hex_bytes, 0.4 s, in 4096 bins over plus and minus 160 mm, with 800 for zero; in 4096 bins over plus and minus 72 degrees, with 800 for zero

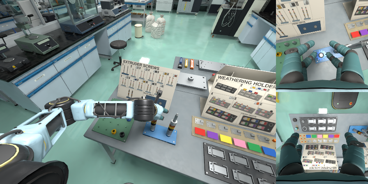R 501 255 72, 0 100 0, -95 0 32, 112, tips 19 -66 131, 19 66 131, -19 66 131, -19 -66 131. L 97 479 334, 36 77 53, 83 0 -56, 36, tips 19 26 131, 19 -26 131, -19 -22 134, -19 18 133. Base. Head 19 46. Camera 687, 0 72 70, 100 0 0

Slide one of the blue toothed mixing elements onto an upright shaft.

8008008008008008000008008008008008008008008008008008008007E57FB821800800800AC180080080080080080080079581D80088482D800800800800800
